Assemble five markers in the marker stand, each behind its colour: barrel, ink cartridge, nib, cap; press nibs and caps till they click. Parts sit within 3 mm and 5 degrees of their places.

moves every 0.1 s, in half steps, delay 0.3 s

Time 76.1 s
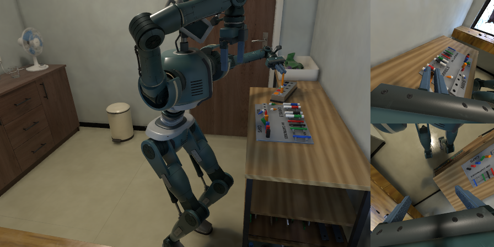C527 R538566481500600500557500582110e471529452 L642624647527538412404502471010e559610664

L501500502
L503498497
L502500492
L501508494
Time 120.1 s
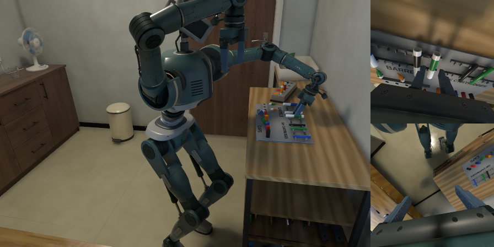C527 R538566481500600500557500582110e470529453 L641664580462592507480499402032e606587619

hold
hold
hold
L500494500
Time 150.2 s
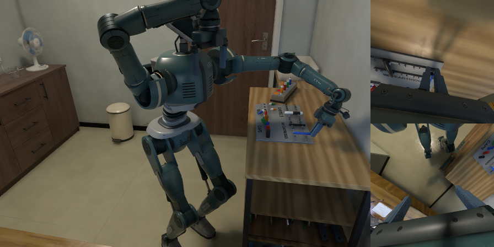C527 R517566468500600500577500564110e444529459 L639661523463592508478499402010e619591581

hold
hold
hold
hold
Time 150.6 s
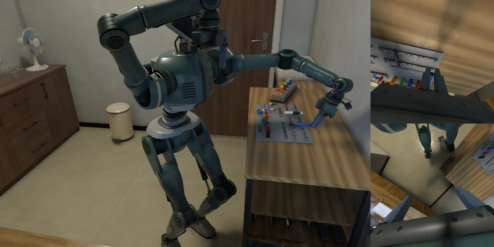C527 R517566468500600500577500564110e444529459 L639652524462592508478500402010e619588582

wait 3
B499502505
B496506518
L500502500 B493512536
B489517551
B487519560
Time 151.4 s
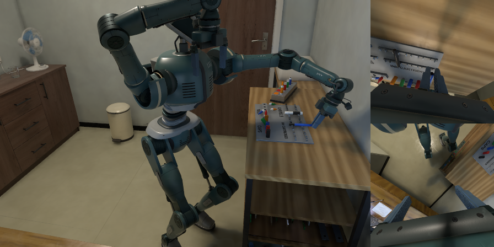C527 R517566468500600500577500564110e445529459 L639652525462592508479500402010e619588583

B487520562
B488518555
B491514542
B495508525
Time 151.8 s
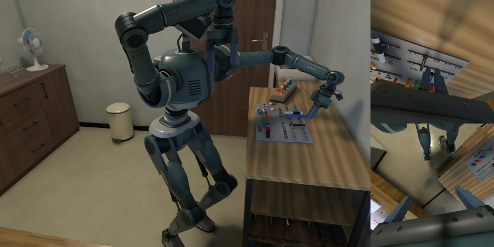C527 R531566480500600500567500574110e460529461 L643652553462592503492500400010e616588608

hold
hold
hold
hold
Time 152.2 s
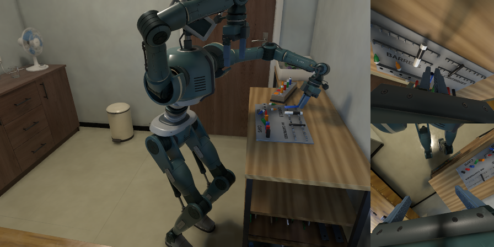C527 R542566494500600499557501582110e475529465 L644652580462592497506499400010e609588631

hold
hold
hold
L500466500
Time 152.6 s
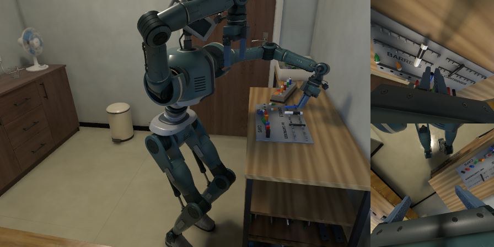C527 R542566493500600500557500582110e474529465 L644652580462592498505500400010e610588631

L500432506500500498500
L507416531501506488500
L514422559502510476500
L520446592499516463500
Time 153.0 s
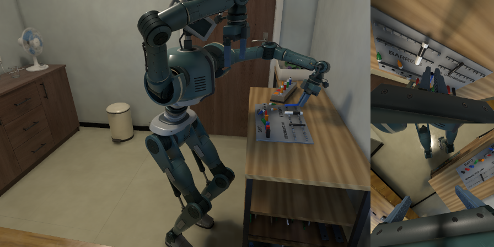C527 R542566493500600500557500582110e474529465 L644647580462592497505499400010e609588631

L527472616497520454500
L531484625496522450500
L531486623497522448500
L532484621495522447500
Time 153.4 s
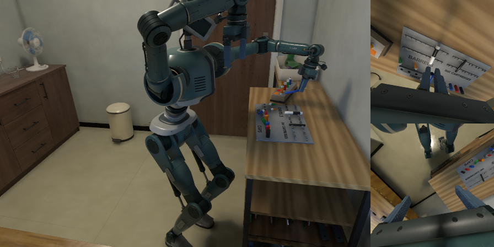C527 R542566493500600500557500582110e474529465 L648634595483599500496499400010e604582644

L530484621490522448500
L530482621488522450500e394554569
L530480621486522449500e401558552
L528480618483522451500e404558538
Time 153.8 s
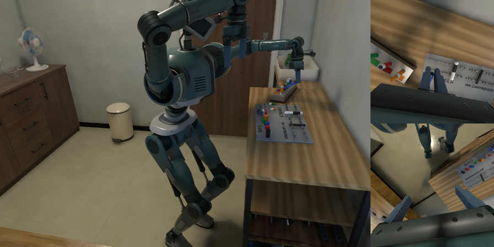C527 R542566493500600500557500582110e474529465 L655630622522597495480499402010e585589666

L526480620483522451500e420552523
L526478620482522450500e440554510
L525476615477522451500e465550500
L523478613476522455500e497546489
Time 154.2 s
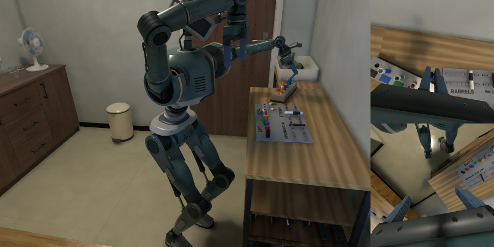C527 R542566493500600500557500582110e474530465 L661626648554581478464499407010e564601678

L522480609478522457500
L518496585482518465500
L510514558487510476500
L505514530493504488500
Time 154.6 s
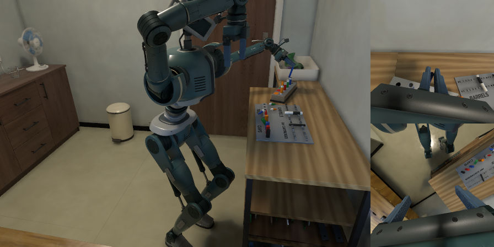C527 R542566493500600500557500582110e474529465 L667620676573549453447499415010e558613678

hold
hold
L500500498502500500500
L500502500
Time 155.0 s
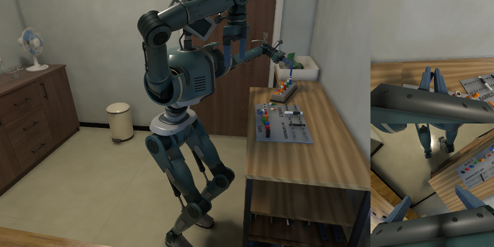C527 R542566493500600500557500582110e474529465 L668622684576537446443499418010e562614676

L500506500
L500512500
L500516500
L500518500
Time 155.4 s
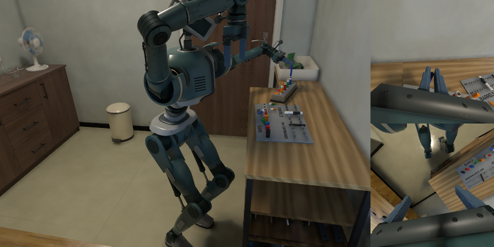C527 R542566493500600500557500582110e474529465 L668622684576538447443500418010e562614676

L500512500
hold
hold
hold
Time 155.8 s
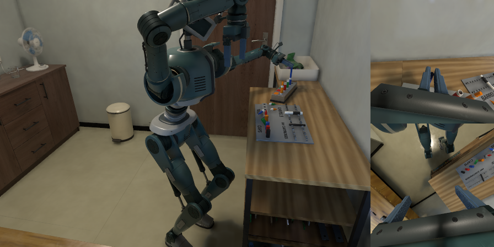C527 R542566493500600500557500582110e474529465 L669625684576538447443500418010e562615676

hold
L500520500
L500540500
L500552500
L500552500
L500548500e509520490
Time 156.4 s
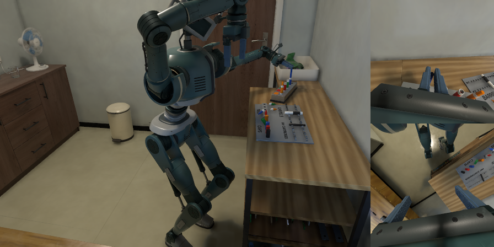C527 R542566493500600500557500582110e474529465 L669628684576538447443500418010e562615675

L500542500500500500514
L500526500
L500510502
hold
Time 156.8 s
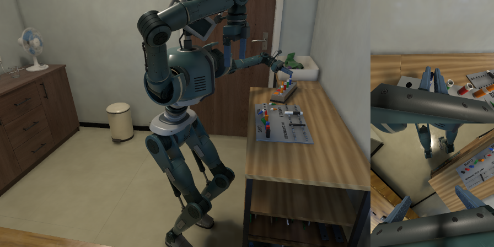C527 R542566493500600500557500582110e474529465 L669639684576537447443500418011e563619674

hold
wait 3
L500498498
hold
hold
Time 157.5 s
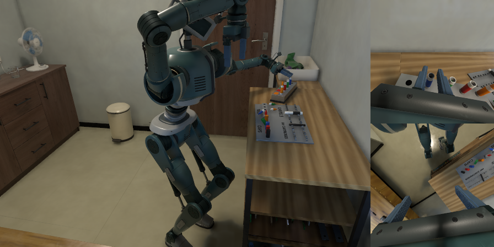C527 R542566493500600500557500582110e474529465 L669641684576538447443500418024e563620673

hold
L483486496504498507500
L465474485509496515508
L463486450518492527500e434486527
L474510413524488537500e446470526
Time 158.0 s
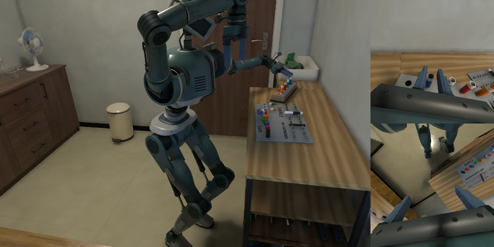C527 R542566493500600500557500582110e474529465 L669641684576538447443500418024e563620673

L480520390526486544500e473446524
L478522383527486548500e508432518
L476522381527484550500e541430508
L474522380524484551500e569436495
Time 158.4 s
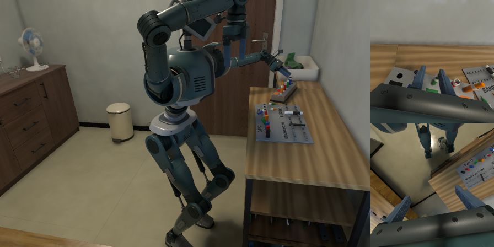C527 R542566493500600500557500582110e474529465 L662639673570557457448500415032e551617678

L474520380522484551500e594444478
L474518382520484552500
L472516382519484554500
L470516381518484554500
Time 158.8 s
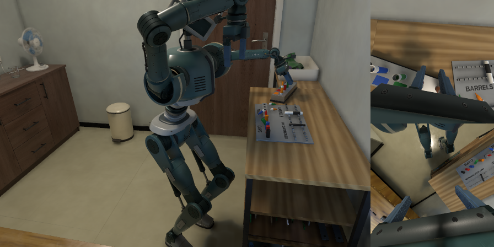C527 R542566493500600500557500582110e474529465 L657644648547586478457500410032e558602680

L470514379516484553500
L470512379516484553500
L471514377514484553500e601468375
L472516380512486552500
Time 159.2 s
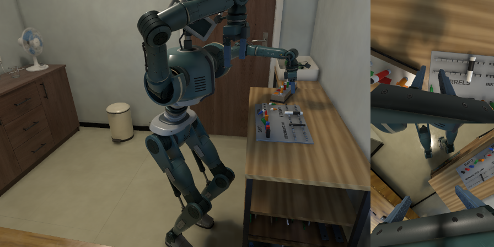C527 R542566493500600500557500582110e474529465 L650649619507600498470500405032e589589663

L480528413507490539500
L489550452503494521500
L496540483
L500516494
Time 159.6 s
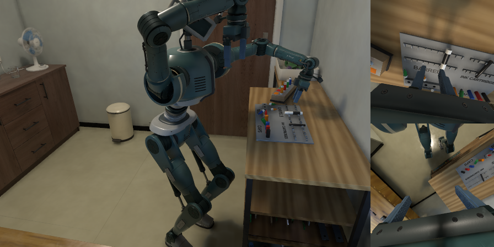C527 R542566493500600500557500582110e474529465 L644651596472596506480500402032e604585643

hold
L500500500500500500500
hold
L500502502
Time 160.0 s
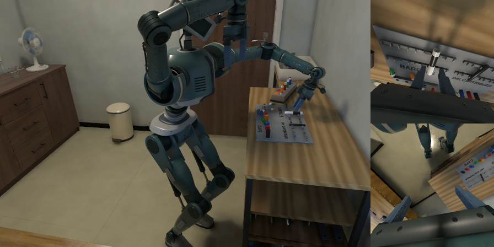C527 R542566493500600500557500582110e474529465 L642659590462592506483500402032e608588634

L501514502
L501530502
L500538500
L500534500500500500468
L500522500
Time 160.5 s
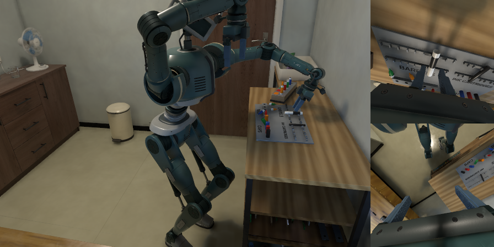C527 R542566493500600500557500582110e474530465 L642661590462592506482500402032e608589634

hold
hold
hold
hold
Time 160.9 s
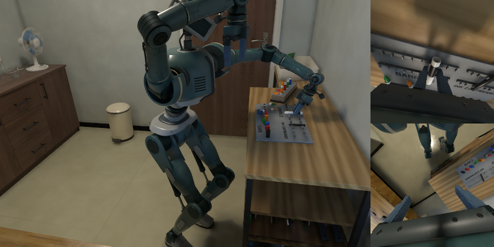C527 R542566493500600500557500582110e474530465 L642667590462592507482500402018e609591632

L500498500
L500474500
L500440500
L500412500
L500400500
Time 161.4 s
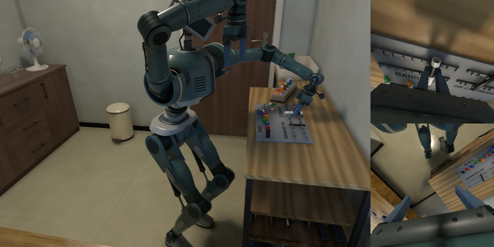C527 R542566493500600500557500582110e474530465 L643665590462592506483500402016e609591633

L500396500
L499396504500500500500e491460510
L508406527499500489500
L517424556497502479500
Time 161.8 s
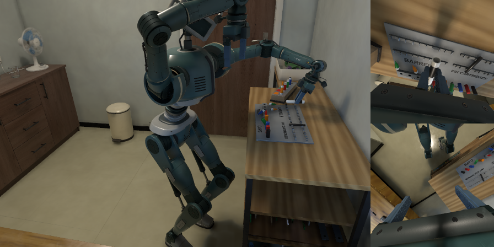C527 R542566493500600500557500582110e474530465 L643644590463593506483500402016e607584636

L528458587494502466500
L535490610493502455500
L538508619490500450500
L540510619490502450500
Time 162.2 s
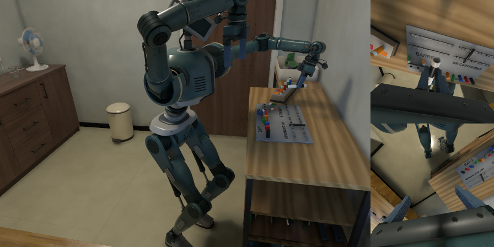C527 R542566493500600500557500582110e475529465 L645629598474596505482500402016e604579643

L540508619492502451500
L540504619492502451500
L540504621490500450500
L538504621490500450500e413564542
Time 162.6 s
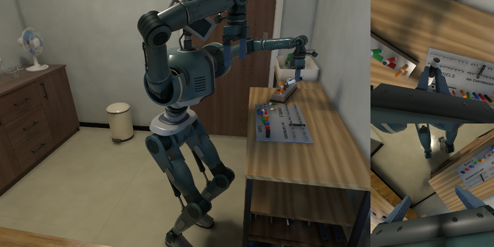C527 R542566493500600500557500582110e474530465 L654629624510599497481499402016e588587664

L538502619490502448500
L539502617490502448500
L538500621492500451500e442550510
L536498620490500450500e454552501
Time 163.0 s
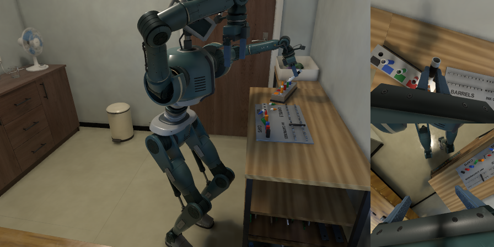C527 R542566493500600500557500582110e474529465 L664630653550586488479499402016e565603677

L537500618490500450500e477552492
L535500618490500450500e498550485
L531520600490502456500e514550477
L524546578492500467500e526548471
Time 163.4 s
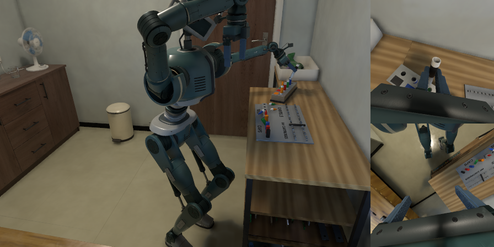C527 R542566493500600500557500582110e474529465 L671630676575565483479499402016e557611679

L516560545497500481500
L506560516500500492500
L501540502
L500516498
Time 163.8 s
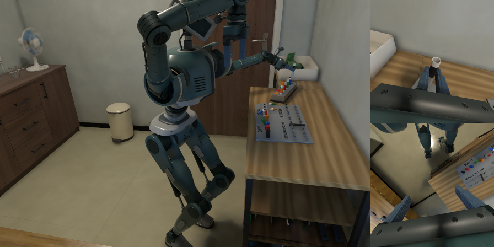C527 R542566493500600500557500582110e474530465 L676636696590540480478499402016e559621674

hold
hold
L500506500
L500514500
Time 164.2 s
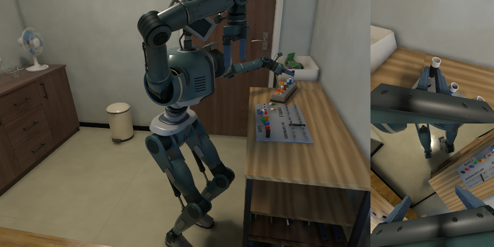C527 R542566493500600500557500582110e474530465 L677643697590538480479499402016e561625671

L500520500
L500520500
L500512500
hold
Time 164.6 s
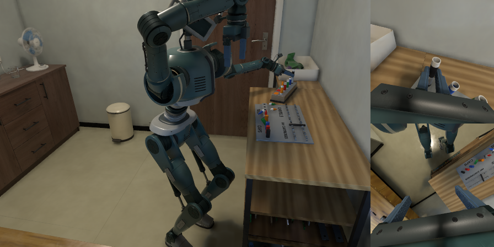C527 R542566493500600500557500582110e474530465 L677645697590538480478500402016e561626671

hold
L498516500
L498530500
L500536500
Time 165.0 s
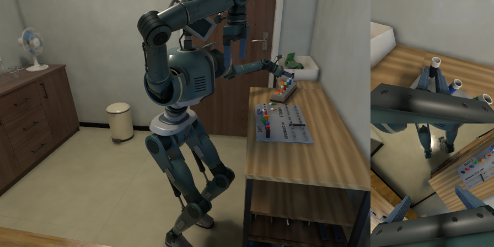C527 R542566493500600500557500582110e474530465 L677647697590538480478499402016e562627670

L500532500
L500518500
hold
hold
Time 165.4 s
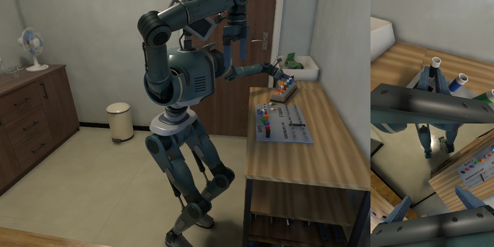C527 R542566493500600500557500582110e474530465 L677654697590538480478499402016e563629669

L500500500500500500513
hold
hold
hold
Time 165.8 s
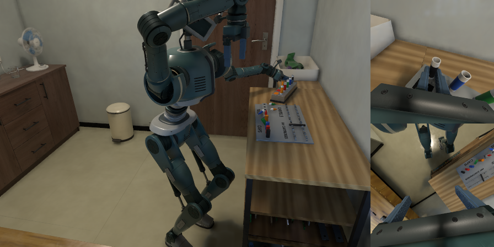C527 R542566493500600500557500582110e474530465 L677654697590538480479500402017e563629668

L485492502
L459476508
L449452500e436502519
L459422475e435492523
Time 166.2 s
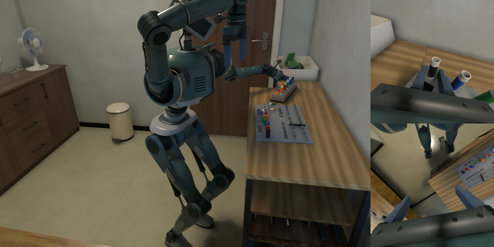C527 R542566493500600500557500582110e474530465 L676654697590538480478500402029e561629669

L475404452e444476525
L486398439500500502500e460464527
L492414424502500509500e473454526
L491442403503500519500e485446525
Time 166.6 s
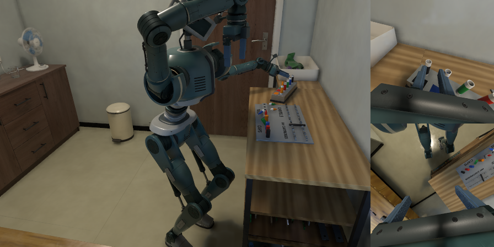C527 R542566493500600500557500582110e474529465 L667642694590538480479500402029e551629673

L489470388505500530500e501442523
L484494381507500537500e520442517
L483506378508500541500e541446510
L483510378508500541500e559448502
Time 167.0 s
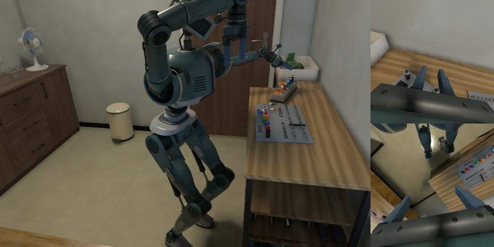C527 R542566493500600500557500582110e474529465 L665626676586548481479500402029e544619678

L483510378508500541500e571450495
L481508378506500541500e586448484
L480508380508500543500e597448473
L480508380508500543500
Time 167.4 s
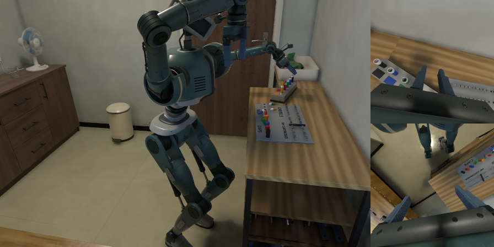C527 R542566493500600500557500582110e474529465 L661628649568572485478500402029e552607681

L481504378508500541500
L478504379508500541500
L479504379508500541500
L481504378508500541500e596446404
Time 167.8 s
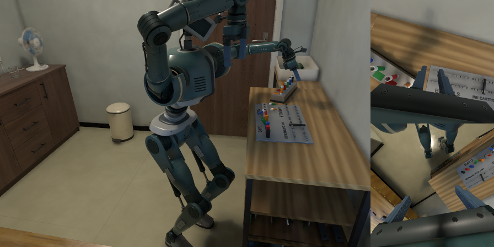C527 R542566493500600500557500582110e474530465 L656629623542590491479500402029e572596675

L481502378508500541500
L479498379508500541500
L478502379508500541500
L479500377508500541500
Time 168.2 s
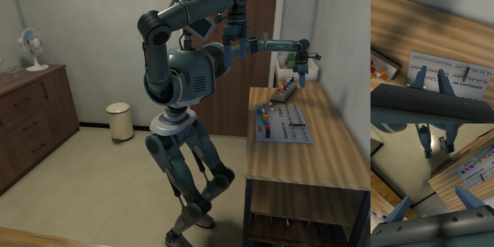C527 R542566493500600500557500582110e474529465 L652630597512599497479500402029e594585658

L480508382507500539500
L482520388507500537500
L485544412505500528500
L491568444502500517500
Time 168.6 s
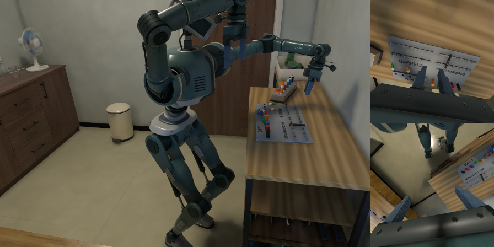C527 R542566493500600500557500582110e474529465 L647630571481598504479500402029e609579631

L498584475500500508500
L500588492
L500584498500500500500e501532488
L500572500
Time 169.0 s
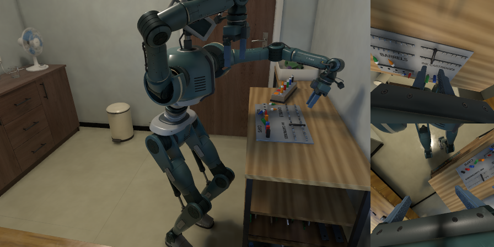C527 R542566493500600500557500582110e474529465 L644642554463593508479500402029e613584607

L502550500
L501524502
hold
L500500500
